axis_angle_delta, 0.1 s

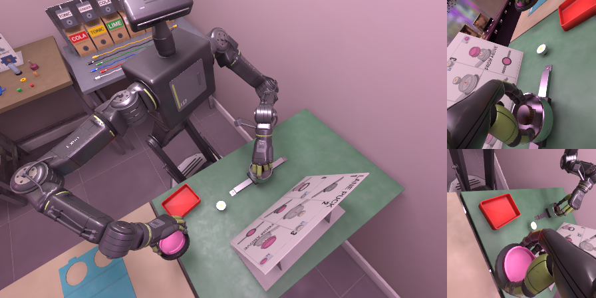R 365 -427 138, 25 -17 -95, -15 97 -21, 73, tips 15 4 125, 21 91 125, 4 94 125, -13 90 121, -27 89 109. L 437 -4 68, 20 1 -98, -40 92 -7, 54, tips 15 -13 124, 24 -81 125, 7 -82 125, -10 -40 67, -21 -39 60. Base. Camera 627 -401 870, -38 39 -83, 78 63 -6

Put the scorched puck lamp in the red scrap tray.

right position: 0.0 0.0 0.0; gripper: 5.8; thumb: 0.0 2.3 -0.2; index: -0.1 -1.3 0.0; middle: 0.0 -0.6 0.0; ring: 0.0 -0.4 0.0; little: 0.0 0.0 0.0
left position: 0.0 0.0 0.0; gripper: 3.2; thumb: 0.0 -1.2 0.0; index: 0.0 1.2 0.0; middle: 0.0 1.2 0.0; ring: 0.0 0.0 -0.1; little: 0.1 0.0 0.0
base: 0.0 0.0 0.0
